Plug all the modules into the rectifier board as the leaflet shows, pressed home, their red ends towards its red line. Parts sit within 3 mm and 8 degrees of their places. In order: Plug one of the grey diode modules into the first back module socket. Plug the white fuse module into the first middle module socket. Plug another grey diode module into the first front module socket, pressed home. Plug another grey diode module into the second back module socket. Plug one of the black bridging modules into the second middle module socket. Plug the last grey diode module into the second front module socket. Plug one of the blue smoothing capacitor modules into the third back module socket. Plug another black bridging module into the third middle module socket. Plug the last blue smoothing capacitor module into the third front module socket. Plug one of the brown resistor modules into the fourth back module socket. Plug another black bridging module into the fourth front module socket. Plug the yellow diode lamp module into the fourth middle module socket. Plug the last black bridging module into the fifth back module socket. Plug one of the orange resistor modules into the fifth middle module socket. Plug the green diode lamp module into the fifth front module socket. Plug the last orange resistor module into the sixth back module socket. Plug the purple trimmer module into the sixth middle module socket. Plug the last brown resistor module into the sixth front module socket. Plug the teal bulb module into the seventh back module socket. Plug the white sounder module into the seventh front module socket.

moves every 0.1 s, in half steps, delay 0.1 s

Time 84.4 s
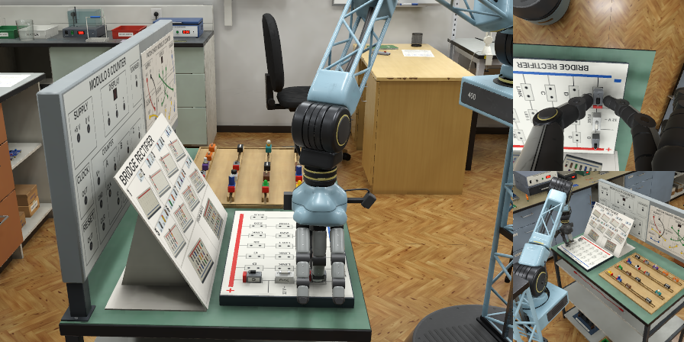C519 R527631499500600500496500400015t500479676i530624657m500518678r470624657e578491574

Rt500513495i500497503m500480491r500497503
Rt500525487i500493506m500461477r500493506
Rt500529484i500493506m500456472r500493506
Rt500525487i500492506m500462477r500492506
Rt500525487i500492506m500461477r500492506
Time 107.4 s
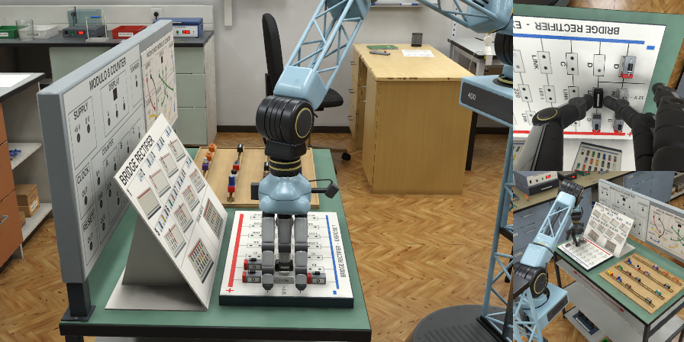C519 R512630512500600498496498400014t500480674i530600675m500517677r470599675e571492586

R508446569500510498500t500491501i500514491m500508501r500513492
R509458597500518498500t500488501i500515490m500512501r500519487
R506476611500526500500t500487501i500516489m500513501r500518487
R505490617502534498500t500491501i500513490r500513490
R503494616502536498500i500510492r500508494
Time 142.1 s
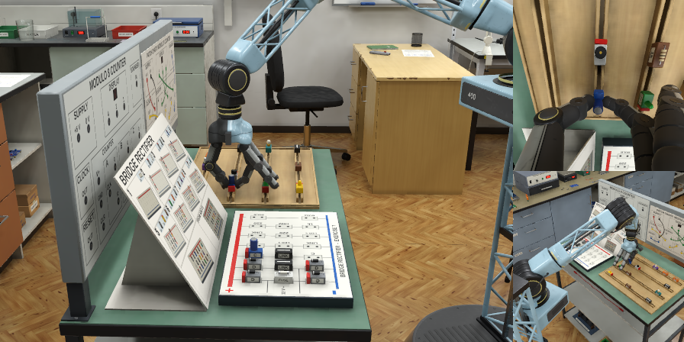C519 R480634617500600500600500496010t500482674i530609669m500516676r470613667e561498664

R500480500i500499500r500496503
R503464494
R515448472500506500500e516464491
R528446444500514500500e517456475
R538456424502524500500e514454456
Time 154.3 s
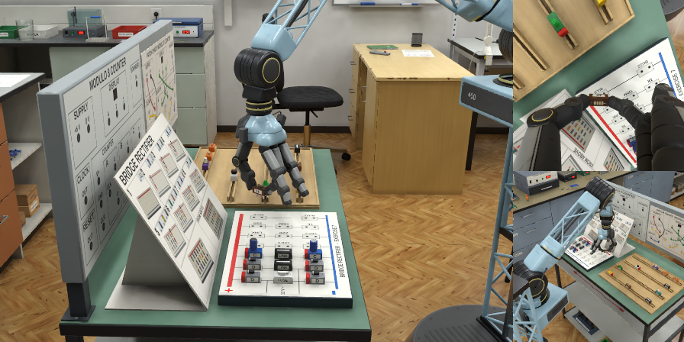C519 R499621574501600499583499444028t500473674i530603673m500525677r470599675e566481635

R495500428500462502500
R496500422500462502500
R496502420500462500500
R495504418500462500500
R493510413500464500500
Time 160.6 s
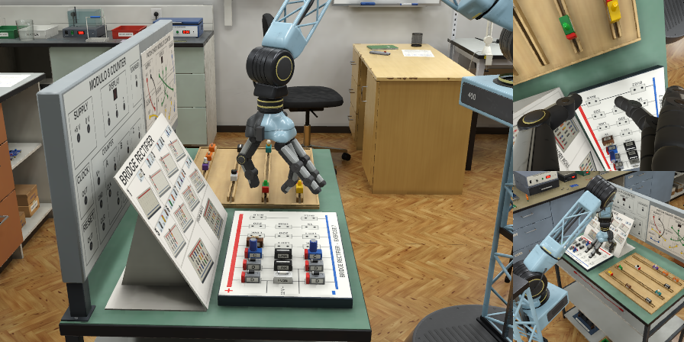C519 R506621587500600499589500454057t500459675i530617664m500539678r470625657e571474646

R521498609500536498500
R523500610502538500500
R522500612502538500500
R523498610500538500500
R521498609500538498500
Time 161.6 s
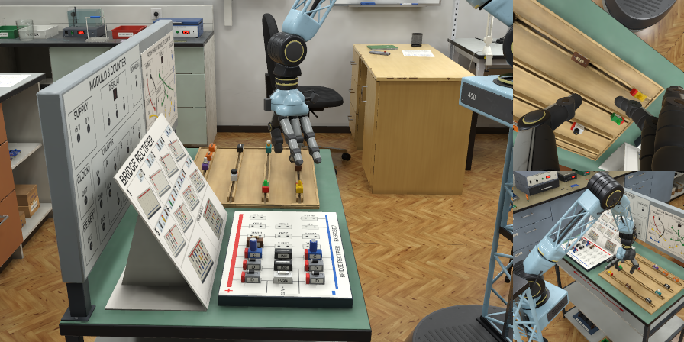C519 R517620645499600500539500408057t500459675i530617664m500539678r470625657e588461669

R522500612500534498500
R522500612502532500500
R521500609502530500500
R521502609500528500500
R520506611500526500500
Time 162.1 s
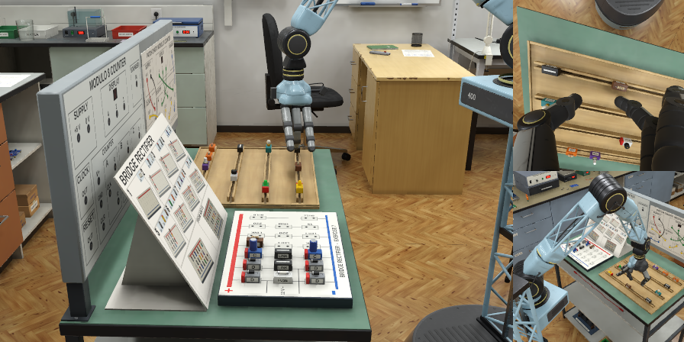C519 R523620674500600500510500401057t500459675i530617664m500539678r470625657e595461681

R522512606500522500500
R520520591502514500500
R514530559
R505532527
R501522506
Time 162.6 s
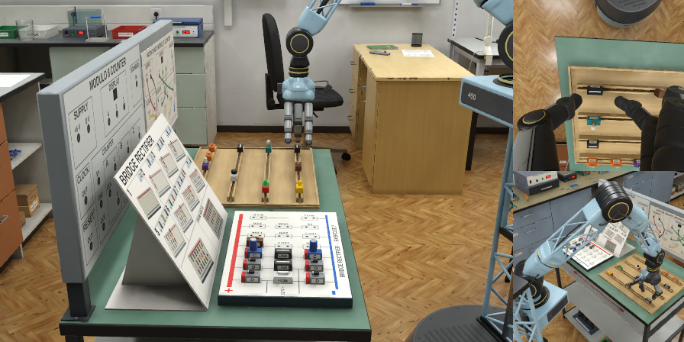C519 R528626697500600500496500400057t500459675i530617664m500539678r470625657e596465690

hold
hold
hold
hold
hold
R498514500500502500500t500503501i500508493m500496500
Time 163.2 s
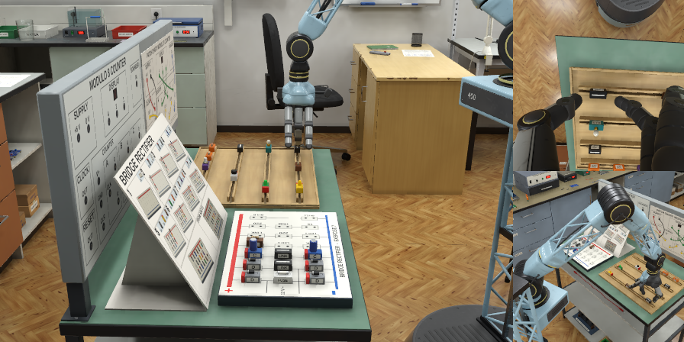C519 R528628697500600500497500400057t500459675i530617664m500539678r470625657e596465690

R496528499t500504501m500495500
R498534500t500505500m500495500
R500528500t500505500m500495500
R502516498t500505499m500494499r500499501
R500504500500500500500t500515496i500499500m500478493r500496503
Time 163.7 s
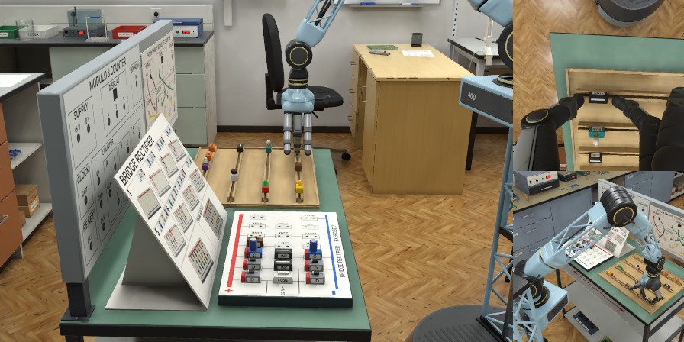C519 R527634697500600500496500400046t500464676i530622659m500533678r470625657e592470691

Rt500502500i500502498m500499500r500499500
Ri500505496r500501499
Rt500502500i500505495m500498500
Rt500518495i500501499m500472490r500496503
Rt500532487i500493506m500453476r500493506
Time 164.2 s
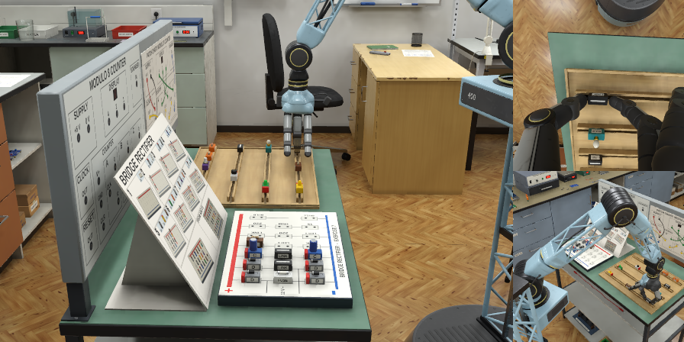C519 R527634697500600500496500400034t500469675i530623658m500526677r470625657e592470691

Rt500506499i500501500m500493499r500500501
Rt500520493i500497503m500474489r500498502
Rt500533485i500495503m500455475r500492506
Rt500537483i500492506m500450470r500492506
Rt500537483i500492506m500449469r500492506
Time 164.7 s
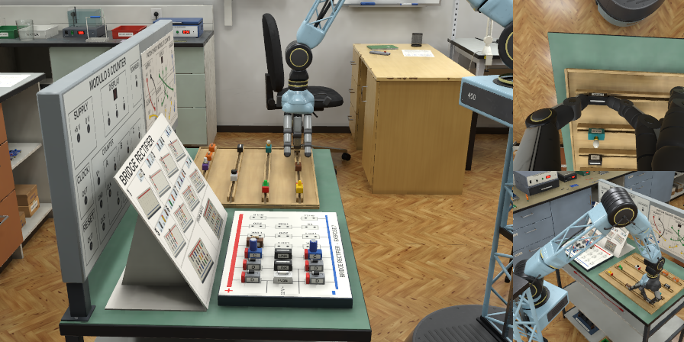C519 R527634697500600500496500400029t500471675i530617663m500523676r470616664e592470691

Ri500492505r500492505
Ri500492505r500492505
Ri500492505r500492505
R500498500i500492505r500492505
R500484500i500492505r500492504
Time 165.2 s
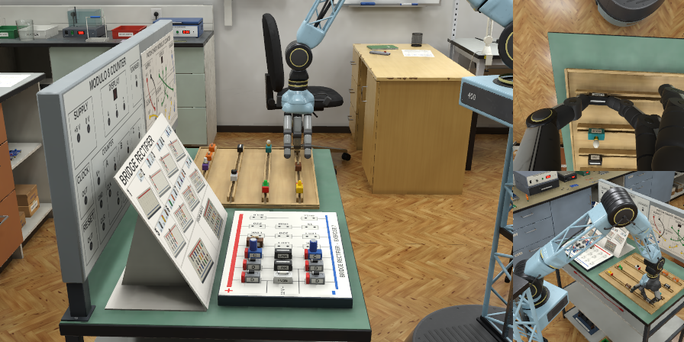C519 R527634697500600500496500400028t500472675i530605671m500524676r470605672e592470691

R501466496
R499450471500502500500i500496502r500496502
R501444441500506498500r500496502
R498452412500512498500
R500468396500520500500i500498500
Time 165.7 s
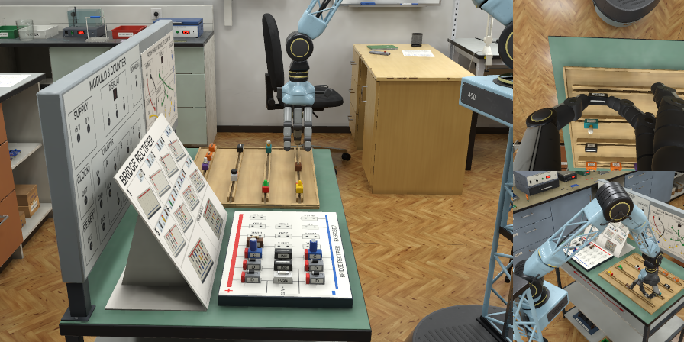C519 R527624689500600500493500400028t500472675i530597675m500524676r470596676e596461683

R500484388498526500500
R500492386498530500500i500498501
R498498386500532500500
R500500386500532500500
R500500386498534498500
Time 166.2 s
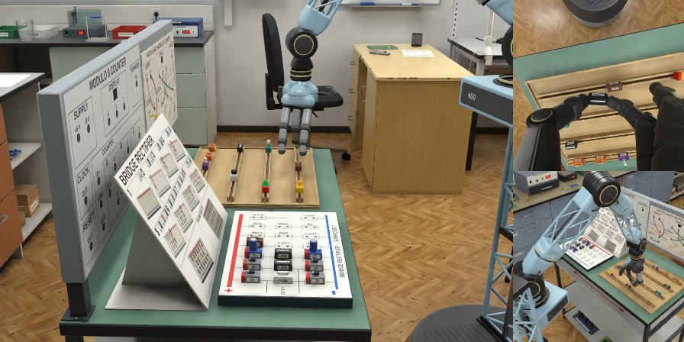C519 R527620660499600500468500405028t500472675i530595676m500524676r470595677e591456662

R500500386498534498500
R498500388500536500500
R498500386500538500500
R500498388500538500500
R500498388500538502500
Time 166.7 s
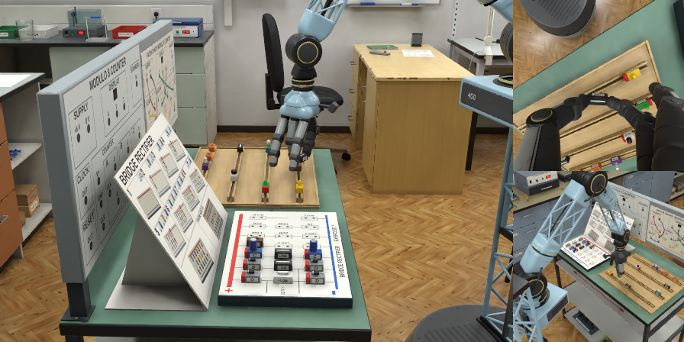C519 R527621630500600500438500421028t500472675i530595677m500524676r470595677e588455640

R500500388500538502500
R500500388500538500500
R500500388498538500500
R500500388498536502500
R500500388500536502500
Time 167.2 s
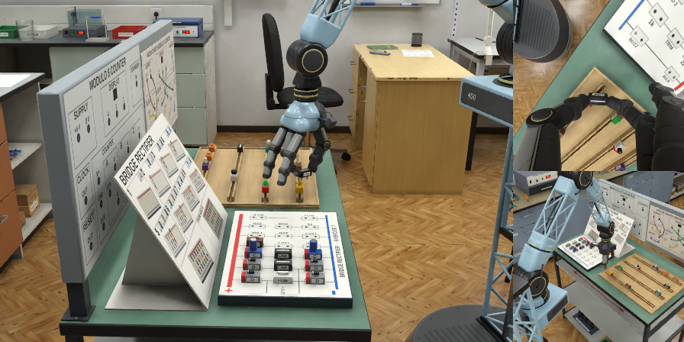C519 R527621601500600499415499447028t500472675i530595677m500524676r470595677e589455618

R500500386500536500500
R500500386500536500500
R500500386500534502500
R500500386500534502500
R500500386500532502500
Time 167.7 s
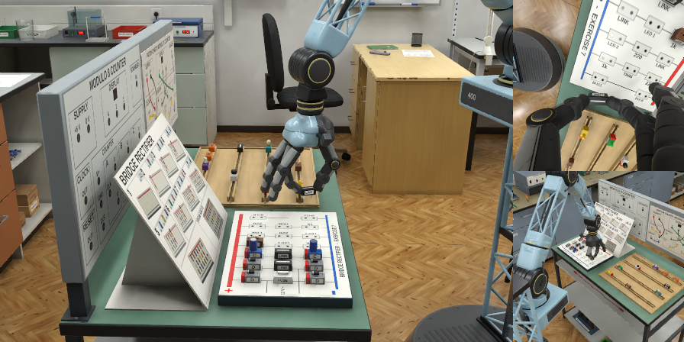C519 R527621571499600499403499478028t500472675i530595677m500524676r470595677e592459595

R498504388500530500500
R500508388500526500500
R499516394500520502500
R501526403500514502500
R500534435
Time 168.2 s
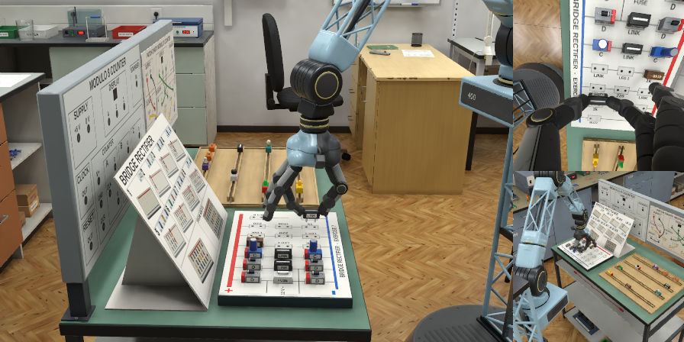C519 R527623542498600500400498501028t500472675i530595677m500524676r470595677e595468576

R499536469
R499524496498500502500
hold
hold
hold
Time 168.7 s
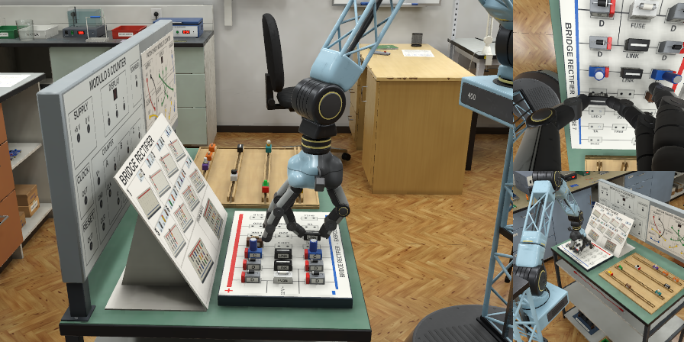C519 R527629535498600500400498503028t500472675i530595677m500524676r470595677e593472572

R500504502498500498500
R500508500
R500514502
R500516500
R500516500
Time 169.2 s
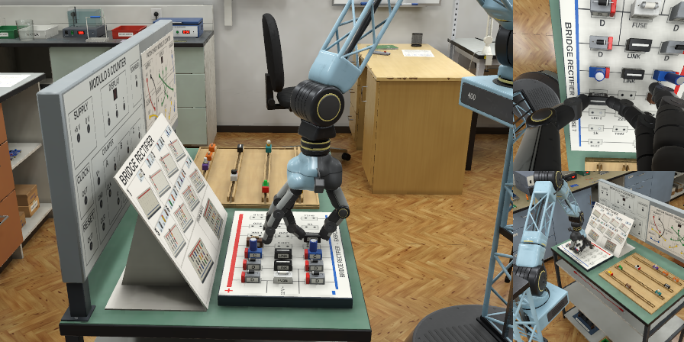C519 R527631536499600499400499503028t500472675i530595677m500524676r470595677e592474573

R500514500
hold
R500510500
hold
hold
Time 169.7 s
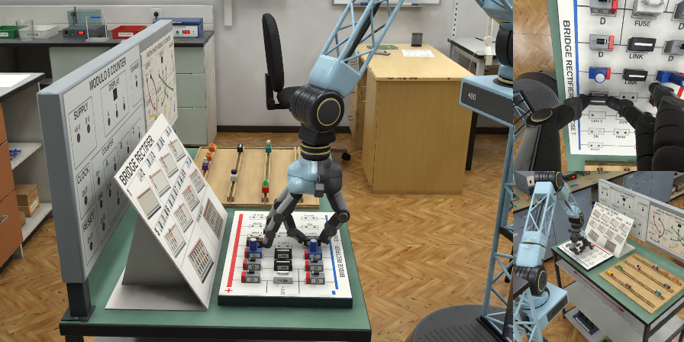C519 R527633535499600499400499504028t500472675i530595677m500524676r470595677e591474572

R500514500
R500524502
R500532502
R500538500
R500532500
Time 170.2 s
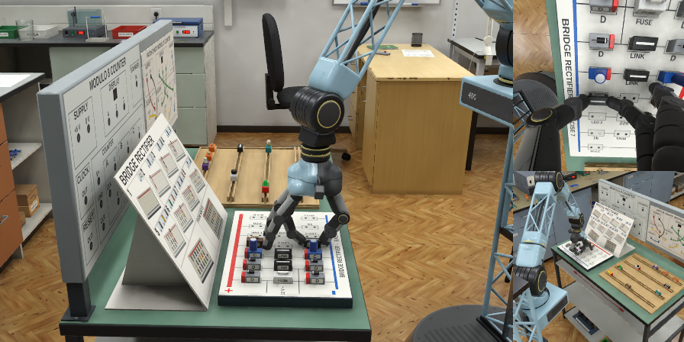C519 R527635535499600499400499504028t500472674i530595677m500524676r470595677e590476572

R500528500500500498500
R500514500
R502500502
R502496500
hold
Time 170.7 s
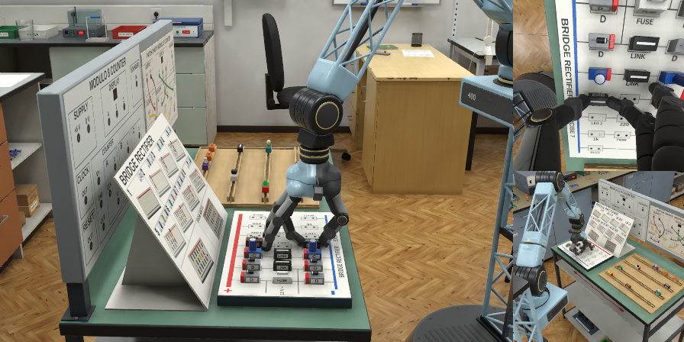C519 R527634535499600499400499504028t500472674i530595677m500524676r470595677e591475572

hold
Rt500519493m500471488
R502496500t500501500m500499500
Rt500499500m500500501
R500492502m500499500
R498480502t500499499m500499499
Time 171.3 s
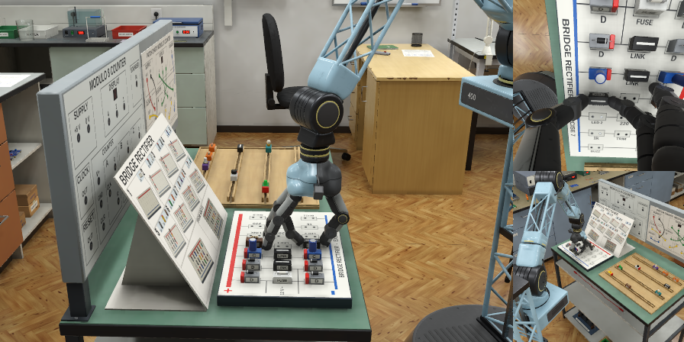C519 R527633535499600499400499504033t500470675i530595677m500527678r470595677e591475572

R499464508m500499499
R500452535t500496500i500504498m500504500r500504498
R498448565t500496501i500516491m500506501r500516491
R495460593t500496501i500520488m500506501r500519489
R495474607t500497501i500519487m500505501r500519488
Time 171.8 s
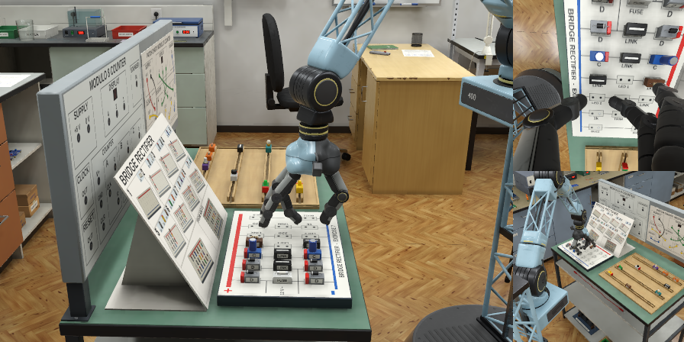C519 R526622547499600499400499504040t500467675i530608670m500530677r470607670e594465582

R498488613502500498500i500515489r500515489
R498494613i500510492r500511492
R498498613i500506495r500507494
R495500615t500499500i500503497
R495500615
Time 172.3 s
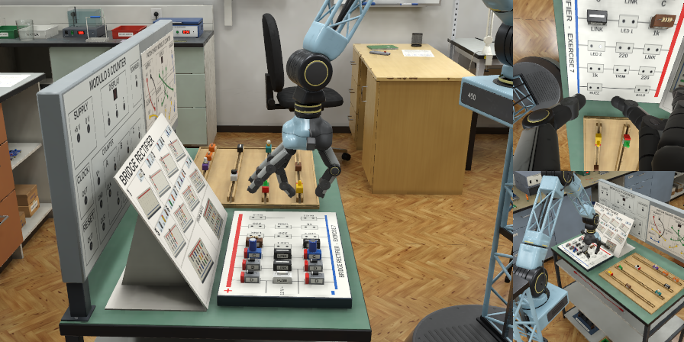C519 R525621577499600499400499503044t500465676i530623658m500533678r470623658e591459598

R496500613r500501499
R498502613
R496506613502502498500i500501500
R496512609
R497518597
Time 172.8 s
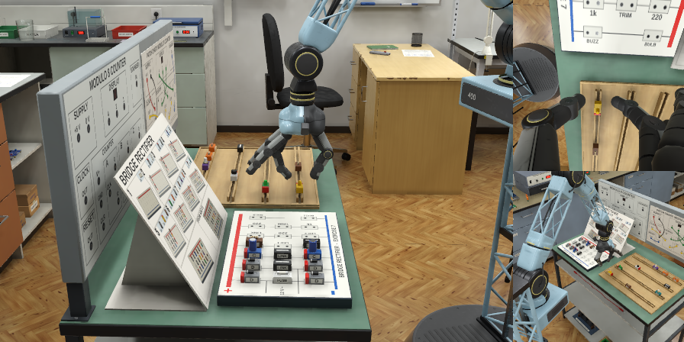C519 R524622607500600500400500504045t500465676i530626656m500533678r470624657e588457614

R498526565500500500500
R501532531
R501522506
hold
R500500500
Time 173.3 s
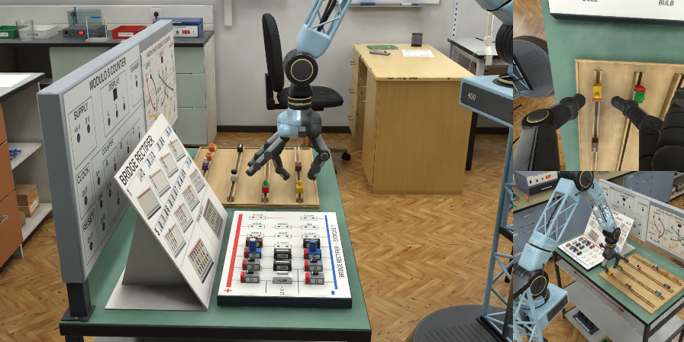C519 R524627615500600500400500504045t500465676i530625657m500533678r470624657e584460619

hold
hold
hold
R502514498500502500500t500503500m500497500
R503530496500504500500t500506500m500494500
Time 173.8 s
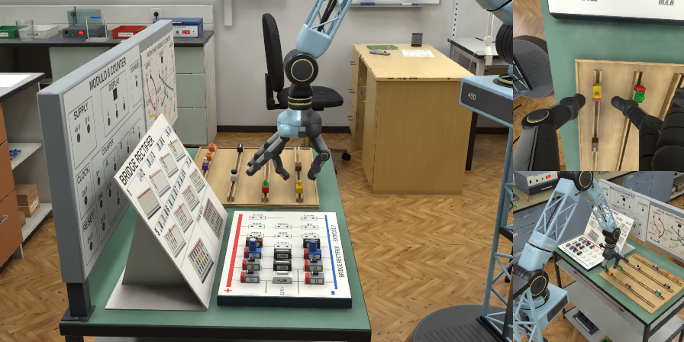C519 R524628615500600500400500505044t500465676i530625657m500533678r470624657e583460619

R503534496t500509500m500490500
R502526498t500511500m500489500
R502514498t500511500m500488500
Rt500511500m500490500
R500500500t500508497i500498501m500487495r500498502
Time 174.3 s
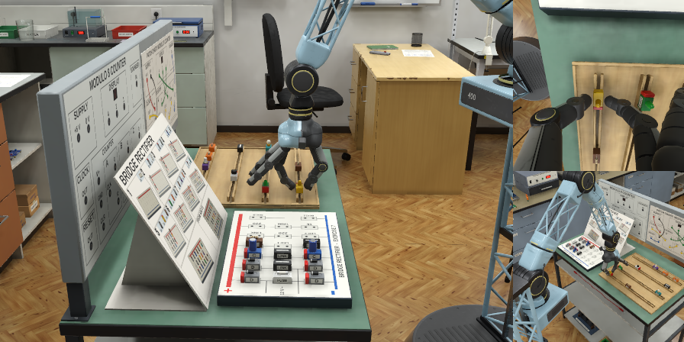C519 R525634615500600500400500506016t500479676i530625657m500518678r470624657e580464618

Rt500520491i500496504m500469484r500494505
Rt500532482i500493506m500452468r500493506
Rt500535480i500492506m500450465r500492506
Rt500534481i500491506r500492506
Ri500492506r500492506
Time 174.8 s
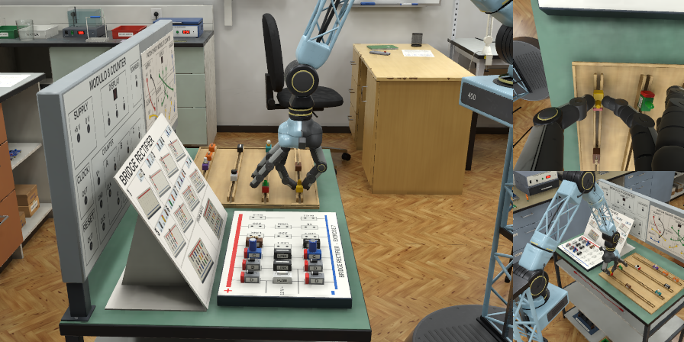C519 R525634615500600500400500506010t500482674i530613666m500515677r470615664e580464618

R500496500i500492505r500492505
R500482500i500492505r500492505
R499464494r500492505
R495450473500492500500i500494503r500492505
R491446448500482500500i500495503r500492504
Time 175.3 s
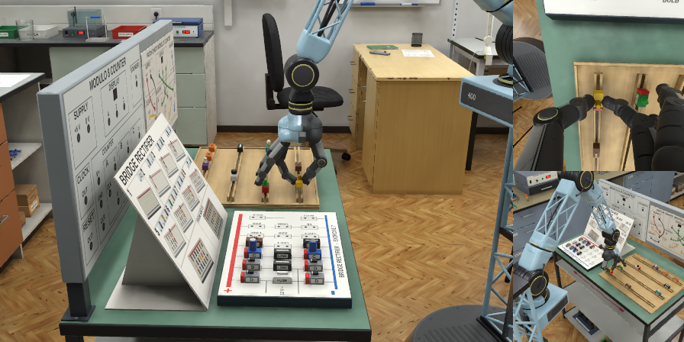C519 R524628613500600500400500504010t500482674i530603672m500515677r470603672e584460617

R488458431502472500500i500495503r500494503
R489476429502466500500
R486488430500462500500r500496502
R487494437498462500500
R488496441498462500500
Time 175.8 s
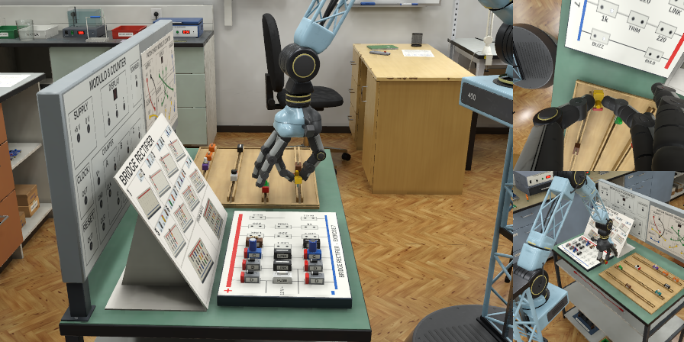C519 R521621595500600500403500474010t500482674i530599675m500515677r470596676e587459611

R492498442500462500500
R492498444500462502500
R492500446498462502500
R492500446498462502500
R489500447500462500500
